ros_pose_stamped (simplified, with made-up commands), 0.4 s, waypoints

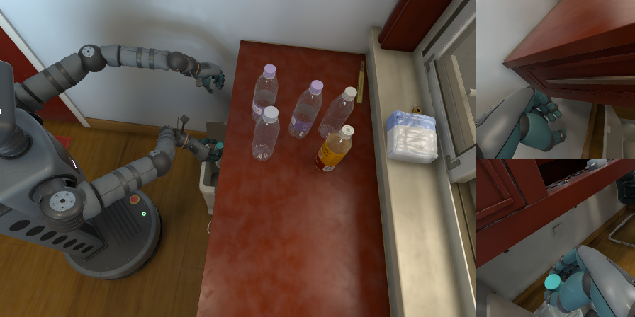R 575 -118 553, 84 -12 -54, -15 -99 0, 22, tips 15 24 125, 21 61 126, 5 61 126, -13 64 121, -28 56 109. L 666 32 713, 8 -9 -99, -100 3 -8, 20, tips 15 -29 125, 21 -64 126, 4 -64 125, -12 -65 122, -28 -67 109. Camera 258 -583 1609, 29 32 -90, 79 -62 3
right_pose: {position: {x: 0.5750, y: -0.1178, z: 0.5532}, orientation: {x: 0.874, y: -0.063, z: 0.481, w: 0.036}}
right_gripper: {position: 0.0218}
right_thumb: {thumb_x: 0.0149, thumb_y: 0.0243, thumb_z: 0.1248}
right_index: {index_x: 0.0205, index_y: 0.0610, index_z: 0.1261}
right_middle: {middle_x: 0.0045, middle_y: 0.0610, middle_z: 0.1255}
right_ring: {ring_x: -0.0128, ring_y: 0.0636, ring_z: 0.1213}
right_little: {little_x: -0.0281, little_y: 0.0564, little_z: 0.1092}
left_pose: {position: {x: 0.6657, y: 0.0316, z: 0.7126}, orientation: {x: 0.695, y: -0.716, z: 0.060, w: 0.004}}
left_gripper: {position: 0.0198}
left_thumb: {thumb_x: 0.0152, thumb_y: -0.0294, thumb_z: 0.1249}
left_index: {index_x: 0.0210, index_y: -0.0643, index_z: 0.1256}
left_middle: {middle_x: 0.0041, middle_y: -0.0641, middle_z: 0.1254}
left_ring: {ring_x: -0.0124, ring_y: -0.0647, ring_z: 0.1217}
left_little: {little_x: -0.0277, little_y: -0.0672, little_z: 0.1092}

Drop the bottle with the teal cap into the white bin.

right_pose: {position: {x: 0.5750, y: -0.1176, z: 0.4957}, orientation: {x: 0.874, y: -0.063, z: 0.481, w: 0.037}}
right_gripper: {position: 0.0067}
right_thumb: {thumb_x: 0.0166, thumb_y: 0.0442, thumb_z: 0.1198}
right_index: {index_x: 0.0200, index_y: 0.0486, index_z: 0.1220}
right_middle: {middle_x: 0.0047, middle_y: 0.0542, middle_z: 0.1226}
right_ring: {ring_x: -0.0126, ring_y: 0.0620, ring_z: 0.1205}
right_little: {little_x: -0.0280, little_y: 0.0572, little_z: 0.1092}
left_pose: {position: {x: 0.6652, y: 0.0314, z: 0.6547}, orientation: {x: 0.695, y: -0.716, z: 0.059, w: 0.003}}
left_gripper: {position: 0.0194}
left_thumb: {thumb_x: 0.0153, thumb_y: -0.0294, thumb_z: 0.1250}
left_index: {index_x: 0.0209, index_y: -0.0640, index_z: 0.1252}
left_middle: {middle_x: 0.0041, middle_y: -0.0636, middle_z: 0.1250}
left_ring: {ring_x: -0.0124, ring_y: -0.0653, ring_z: 0.1217}
left_little: {little_x: -0.0276, little_y: -0.0676, little_z: 0.1092}
